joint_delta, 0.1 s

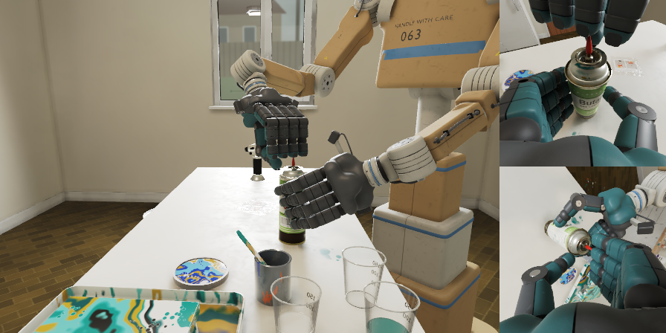R joints 41 10 61 48 -86 -71, 656 -77 212, 14 61 -78, 13 77 63, 30, tips 0 -29 180, 43 27 184, 14 27 184, -14 27 184, -43 27 184. L joints 36 2 37 73 -56 -5, 647 -27 104, 33 -82 -47, -93 -37 0, 59, tips 0 52 180, 43 -32 183, 14 -33 183, -14 -32 183, -43 -32 183. Torso joints 643. Camera 1227 492 365, -62 -75 -22, -77 64 -1

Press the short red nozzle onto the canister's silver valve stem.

R499497497493502498499t500500500i500499500m500497498r500499500l500499500 L500500500501500498485t500484498i500508498m500508498r500508498l500508498
